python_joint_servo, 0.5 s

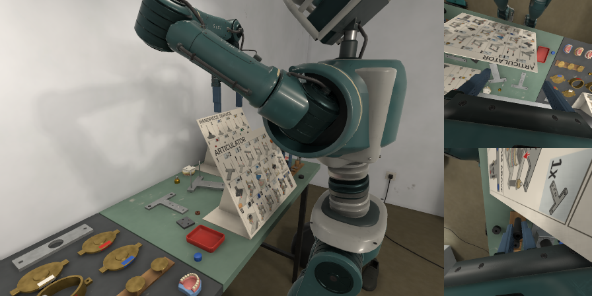R joints 88 84 -121 132 -113 67 -56, 276 -332 73, -1 -1 -100, 95 32 -2, 17. L joints 125 28 -94 112 -56 91 -97, 335 61 391, -1 0 -100, 0 100 0, 110. Torso joints 487. Base. Camera -84 700 510, 54 -78 -32, -82 -57 -1
right.servo_j([1.528, 1.462, -2.107, 2.296, -1.980, 1.169, -0.974])
right.gripper.move(0.017)
left.servo_j([2.187, 0.486, -1.640, 1.947, -0.976, 1.583, -1.696])
left.gripper.move(0.110)
torso.move(0.487)
base.move(0.000, 0.000, 0.000)

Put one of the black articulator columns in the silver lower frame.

right.servo_j([1.666, 1.572, -1.926, 2.406, -1.764, 1.413, -1.047])
right.gripper.move(0.007)
